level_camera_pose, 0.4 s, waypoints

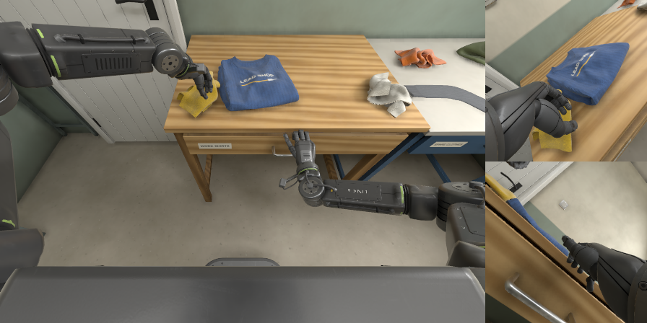R 184 534 407, 0 66 75, 0 -75 66, 0, tips 54 81 67, 20 67 88, 4 71 93, -11 66 89, -23 35 71. L -114 390 512, 17 98 -4, -23 0 -97, 20, tips 12 -23 104, 17 -56 105, 3 -56 105, -10 -56 102, -23 -57 92. Base. Head 0 57. Camera 639, 0 84 54, 100 0 0
R546633352500566575500425566000t500500500i500500500m500500500r500500500l500500500 L472597378517598496477500403020t500500500i500500500m500500500r500500500l500500500 B500500500 E500500

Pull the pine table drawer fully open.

R547645352500558582501418558000i500500501l500497498 L471598378517598496477500403020m500500499r500501500 B499500500
